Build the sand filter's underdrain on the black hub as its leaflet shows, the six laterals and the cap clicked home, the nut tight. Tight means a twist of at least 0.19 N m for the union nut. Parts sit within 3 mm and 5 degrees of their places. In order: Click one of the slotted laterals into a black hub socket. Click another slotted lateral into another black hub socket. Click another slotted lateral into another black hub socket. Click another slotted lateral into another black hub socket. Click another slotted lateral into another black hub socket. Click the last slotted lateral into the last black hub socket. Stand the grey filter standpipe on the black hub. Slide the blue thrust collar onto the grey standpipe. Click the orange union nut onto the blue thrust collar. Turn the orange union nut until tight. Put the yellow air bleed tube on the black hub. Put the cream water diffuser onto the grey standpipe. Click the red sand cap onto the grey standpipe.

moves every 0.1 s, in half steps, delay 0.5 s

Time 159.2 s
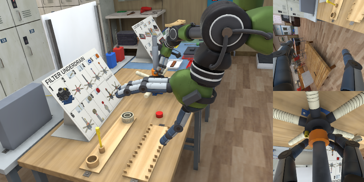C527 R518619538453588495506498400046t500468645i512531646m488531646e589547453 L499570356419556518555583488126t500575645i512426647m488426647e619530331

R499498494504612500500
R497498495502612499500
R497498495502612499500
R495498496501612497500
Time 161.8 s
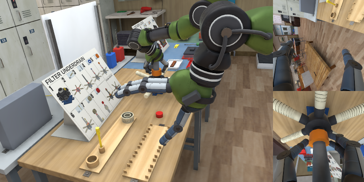C527 R517619537506589546401499515053t500465645i512534646m488534646e564541468 L499570356419556518555583488126t500575645i512426647m488426647e619530331

R505496504504382502500t500499500
R502496508505396504500
R503494510505408504500
R501494511505418504500
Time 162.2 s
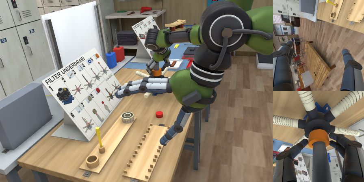C527 R517619538473589537416498445057t500463645i512536646m488536646e583546456 L499570356419556518555583488126t500575645i512426647m488426647e619530331

R501494511504426502500
R500496509504436502500
R500496504504454502500
hold
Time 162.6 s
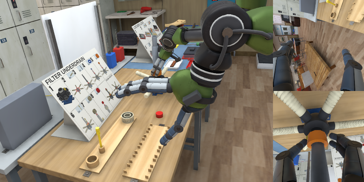C527 R518619537456589511470497405058t500462645i512537646m488537646e590547450 L499570356419556518555583488126t500575645i512426647m488426647e619530331

hold
R502498499
hold
hold
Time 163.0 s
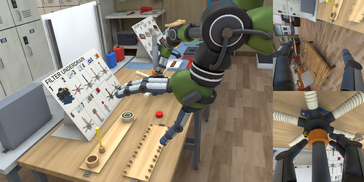C527 R517619538454588492512498401058t500462645i512537646m488537646e588547453 L499570356419556518555583488126t500575645i512426647m488426647e619530331

Rt500504500i500496500m500496500
R500500500500502500500t500505500i500495500m500495500
R502500499500504500500
R501498497500506500500t500505500i500495500m500495500
